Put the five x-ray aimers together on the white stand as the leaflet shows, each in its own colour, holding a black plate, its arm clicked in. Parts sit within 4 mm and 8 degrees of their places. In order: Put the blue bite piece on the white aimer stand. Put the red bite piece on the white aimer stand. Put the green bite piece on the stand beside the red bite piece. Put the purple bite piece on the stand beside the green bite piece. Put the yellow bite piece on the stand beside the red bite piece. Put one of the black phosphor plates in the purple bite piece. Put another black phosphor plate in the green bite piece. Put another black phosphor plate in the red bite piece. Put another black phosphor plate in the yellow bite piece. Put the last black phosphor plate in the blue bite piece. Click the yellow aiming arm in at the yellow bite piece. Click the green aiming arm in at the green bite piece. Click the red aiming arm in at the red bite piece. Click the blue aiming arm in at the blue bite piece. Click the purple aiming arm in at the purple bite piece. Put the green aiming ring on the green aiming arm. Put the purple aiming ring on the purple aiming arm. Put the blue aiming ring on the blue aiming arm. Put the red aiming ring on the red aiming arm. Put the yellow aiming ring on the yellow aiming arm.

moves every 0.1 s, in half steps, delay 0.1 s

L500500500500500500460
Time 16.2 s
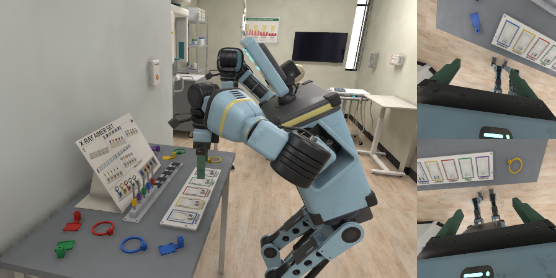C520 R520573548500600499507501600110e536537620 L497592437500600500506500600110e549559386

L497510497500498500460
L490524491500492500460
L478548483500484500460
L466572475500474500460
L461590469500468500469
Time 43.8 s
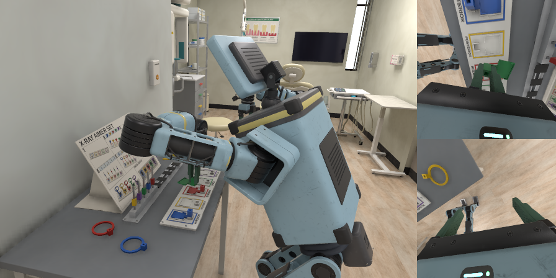C520 R552612615500600499552501585110e626577624 L489631493498600499413499549015e456561423

L550504610501476498500e508490636
L542512609503474499500e516500624
L531528595503474499500e518510604
L523544576503476499500
L511546545502484501500
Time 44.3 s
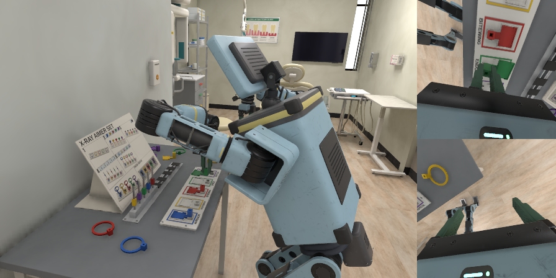C520 R552612615500600499552501585110e626577624 L500637522499600499403499524015e459560462

L504536516502492501500
L499520504
L500508500
hold
L500502500
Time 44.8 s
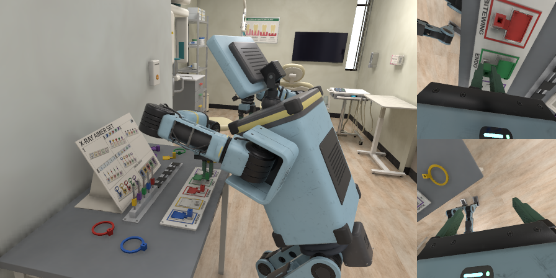C520 R552612615500600499552501585110e626577624 L500642524499600500402499521015e459563465

hold
hold
L500504500
L500508500499500497500
L500512500
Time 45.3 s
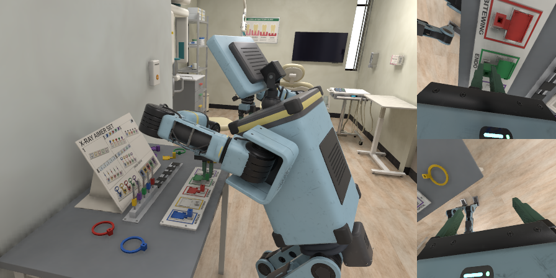C520 R552612615500600499552501585110e626577624 L500643524499600500402499521015e459563465

L498512499
L500512500
L500510500
L500508500
hold
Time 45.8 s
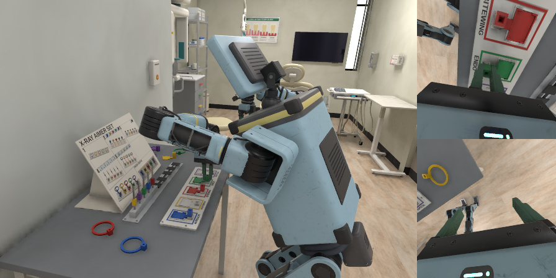C520 R552612615500600499552501585110e626577624 L500645524500600499402500521015e459565465

hold
L500500500
L497496501500500500500
hold
L500498500
L500502500
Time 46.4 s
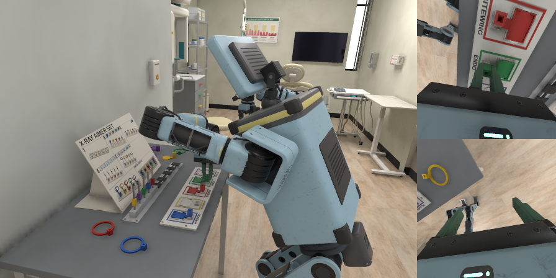C520 R552612615500600499552501585110e626577624 L499645524499600499402500521015e459565465

L500506500
L500506500
hold
hold
L500500500500500500517
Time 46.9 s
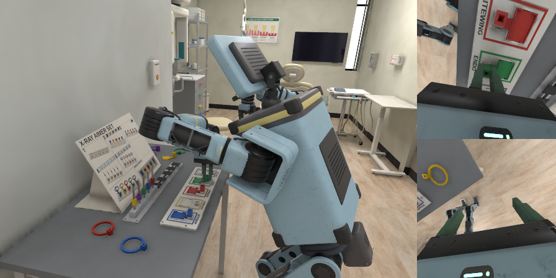C520 R552612615500600499552501585110e626577624 L499646524499600499402500521015e459566466

hold
hold
hold
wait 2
L500488500
L500474500
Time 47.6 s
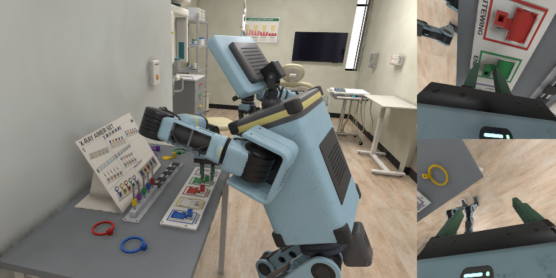C520 R552612615500600499552501585110e626577624 L499646524499600499402500521032e459566466

L500458500
L501450498e509464492
L500456500e507468492
L502472501e505484497
L500486500e501498498
